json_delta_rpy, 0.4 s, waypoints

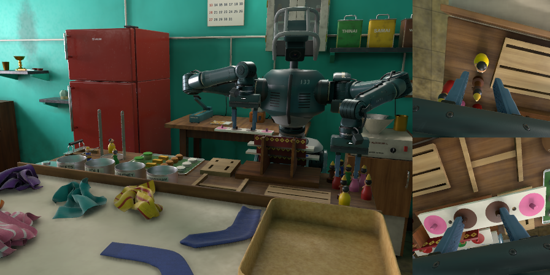R 446 -130 222, 1 0 -100, -1 -100 0, 65. L 560 239 111, 0 0 -100, -2 -100 0, 44. Base. Camera 1738 170 475, -92 -32 -22, -33 94 1

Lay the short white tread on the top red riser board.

{"right": {"position": {"x": -43.0, "y": 89.8, "z": 2.6}, "rotation": {"roll": 0.1, "pitch": 0.1, "yaw": 0.1}, "grip": 0.50}, "left": {"position": {"x": 0.1, "y": 0.1, "z": -0.1}}, "base": {"forward": -0.1, "left": -0.2, "turn_left": 0.0}}
